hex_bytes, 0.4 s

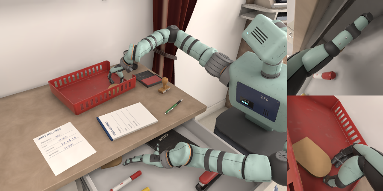R -139 577 951, -2 100 1, -96 -2 29, 30, tips 13 17 104, 18 59 105, 3 61 105. L -1 725 534, -35 94 4, 93 35 -14, 81, tips 104 -16 34, 20 -109 93, 3 -117 95. Camera 1493, 0 57 82, 100 0 0

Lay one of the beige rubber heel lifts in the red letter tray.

8008027FA8008008003378006FD8038009068058008F080491664E958800800800000800800800800800800800800800
